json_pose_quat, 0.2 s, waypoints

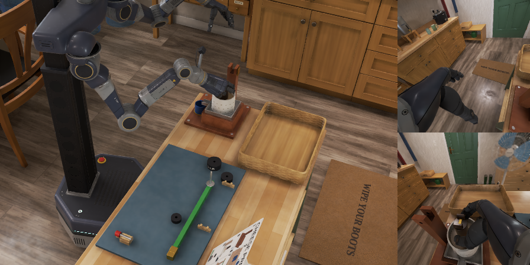R 585 29 195, 25 64 -73, 93 -37 0, 50, tips 15 14 124, 24 79 125, 7 79 125, -10 40 63, -21 40 57. L 524 349 292, 18 -27 -95, -82 -57 1, 96, tips 15 12 123, 21 -106 124, 4 -106 125, -13 -107 122, -28 -104 102. Base. Camera 695 -1633 1450, -9 73 -68, 99 15 3
{"right": {"position": [0.585, 0.029, 0.195], "rotation": [0.207, -0.769, -0.523, -0.304], "gripper": 0.050, "thumb": [0.015, 0.014, 0.124], "index": [0.024, 0.079, 0.125], "middle": [0.007, 0.079, 0.125], "ring": [-0.010, 0.040, 0.063], "little": [-0.021, 0.040, 0.057]}, "left": {"position": [0.524, 0.349, 0.292], "rotation": [0.081, 0.873, -0.458, 0.143], "gripper": 0.096, "thumb": [0.015, 0.012, 0.123], "index": [0.021, -0.106, 0.124], "middle": [0.004, -0.106, 0.125], "ring": [-0.013, -0.107, 0.122], "little": [-0.028, -0.104, 0.102]}, "base": [0.000, 0.000, 0.000]}

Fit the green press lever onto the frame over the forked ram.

{"right": {"position": [0.584, 0.029, 0.195], "middle": [0.007, 0.080, 0.125], "ring": [-0.010, 0.041, 0.065], "little": [-0.021, 0.040, 0.059]}, "left": {"rotation": [0.081, 0.874, -0.458, 0.143]}}
